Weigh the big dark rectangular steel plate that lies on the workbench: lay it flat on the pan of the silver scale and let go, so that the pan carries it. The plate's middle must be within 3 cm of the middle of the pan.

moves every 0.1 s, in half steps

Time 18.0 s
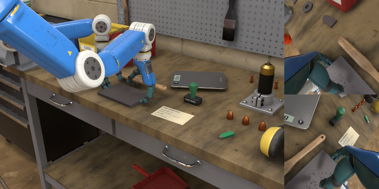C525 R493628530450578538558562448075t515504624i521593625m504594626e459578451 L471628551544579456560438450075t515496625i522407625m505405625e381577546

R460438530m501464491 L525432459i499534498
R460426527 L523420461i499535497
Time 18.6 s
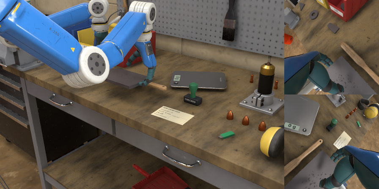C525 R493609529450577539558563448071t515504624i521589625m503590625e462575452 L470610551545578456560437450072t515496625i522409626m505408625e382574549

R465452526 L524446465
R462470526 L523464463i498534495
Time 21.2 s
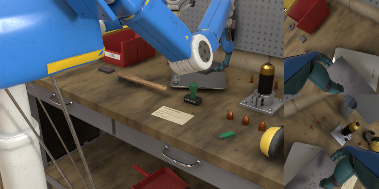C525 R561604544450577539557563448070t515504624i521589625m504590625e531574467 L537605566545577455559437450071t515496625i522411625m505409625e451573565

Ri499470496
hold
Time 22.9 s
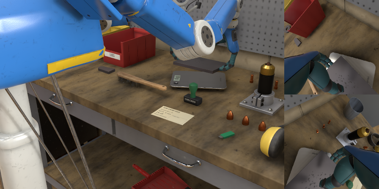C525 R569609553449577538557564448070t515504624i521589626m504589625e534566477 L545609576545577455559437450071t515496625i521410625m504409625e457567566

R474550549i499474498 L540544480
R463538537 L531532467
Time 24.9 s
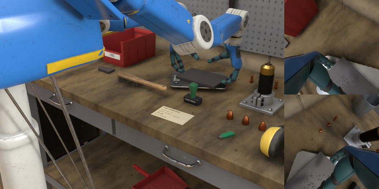C525 R573622554446574541557567452084t515488623i519590628m505585627e534564479 L545622579548574452555432451084t515512623i521411628m504414627e454569566

R489428481501494502500i501514497m499518500e521496475 L482428489499508498500i501485496m500484499e486486528
R479414475501484502500i501513497m499519498e523496468 L476414478499516498500i501485496m500482498e487490522
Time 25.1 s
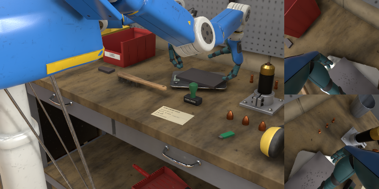C525 R573615553446574541557568453091t515488623i520597627m505591628e535565476 L543615579548573451554432450091t515512623i521406627m504408628e452568569

R468414464501474502500e520504463 L468414464500526500500i500489497m500486497
R460420453501468502500m500507498 L458420454498532501500i500492498
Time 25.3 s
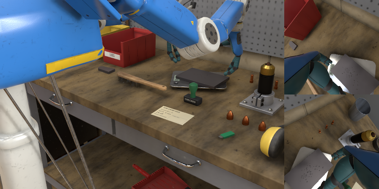C525 R570607550443573536560568458096t515488623i521604625m504604626e537565472 L540606575544573448549432446096t515512623i521399626m504396626e450568571

R453428440498466501500e519510449 L448430446498534501500e471490534
R450438430498464501500e530500433 L438440444499536498500m500499500e458478551
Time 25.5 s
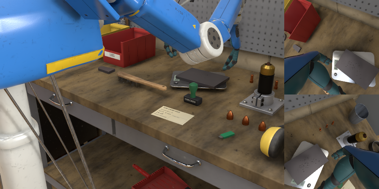C525 R565599544439574529565568466096t515488623i521604625m504606626e539567466 L535599570537573443543432441096t515512623i521396625m504394625e447568574

R453454423498466501500e541490417 L428454446500534500500e450468560
R458464419500468503500e543480411 L425464449498532501500e447464559
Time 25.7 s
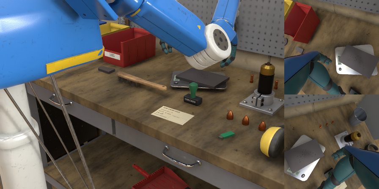C525 R562596538437574523568567471096t515488623i521604625m504606625e542567458 L530595566533573440537432437096t515512623i521396625m504394625e442565580

R464476427500472503500e537478418 L431476457498528501500e455466550
R473484440500478503500e526478438 L447484465498522501500e466470538
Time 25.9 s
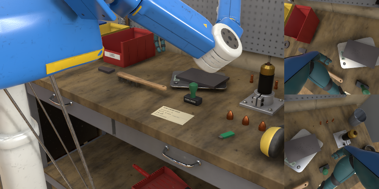C525 R557592528434574515571567480096t515488623i521604625m504606625e546565449 L521592559525573437529432432096t515512623i521396625m504393625e437562585

R485492466500486503500e513486468 L469492481498512501500e483482520
L488496494498506501500
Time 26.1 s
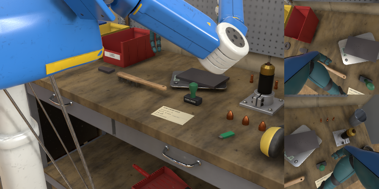C525 R555591524433573512572568484096t515488623i521604625m504606625e548563445 L517591557521574436526432431096t515512623i521396625m504393625e434560587

hold
R498498501
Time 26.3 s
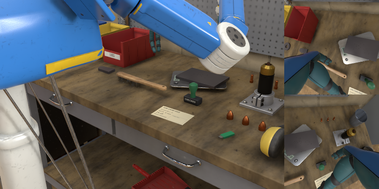C525 R555591524433573511572568484096t515488623i521604625m504606625e548563445 L517591557520573435525432431096t515512623i521396625m504393625e434559588

hold
hold
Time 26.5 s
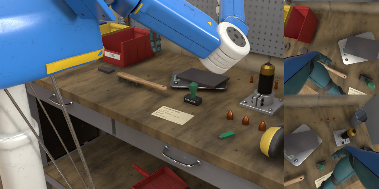C525 R555592524433573511571568484096t515488623i521604625m504606625e548563445 L517592557520573435525432431096t515512623i521396625m504393625e434559588

hold
hold
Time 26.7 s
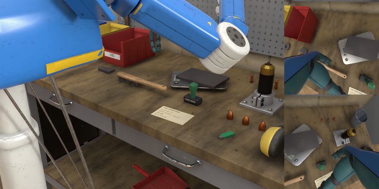C525 R555591524433573511571568484096t515488623i521604625m504606625e548563445 L517591557520573435525432431096t515512623i521396625m504393625e434559588

hold
hold
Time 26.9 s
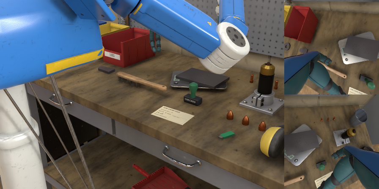C525 R555592524433573511571568484096t515488623i521604625m504606625e548563445 L517591557520573435525432431096t515512623i521396625m504393625e434559588

hold
hold
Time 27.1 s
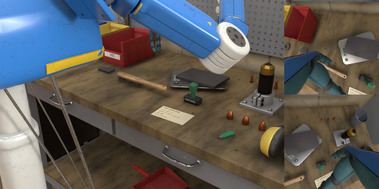C525 R555592524432573511571568484096t515488623i521604625m504606625e548563445 L517592557520573435525432431096t515512623i521396625m504393625e434559588

hold
hold
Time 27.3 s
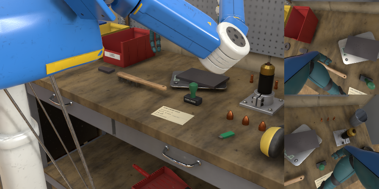C525 R555592524433573511571568484096t515488623i521604625m504606625e548563445 L517591557520573435525432431096t515512623i521396625m504393625e434559588

hold
hold
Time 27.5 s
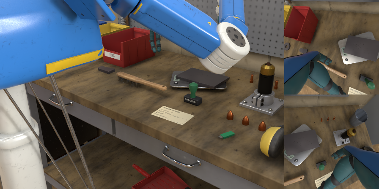C525 R555592524433573511571568484096t515488623i521604625m504606625e548563445 L517591557520573435525432431096t515512623i521396625m504393625e434559588

done
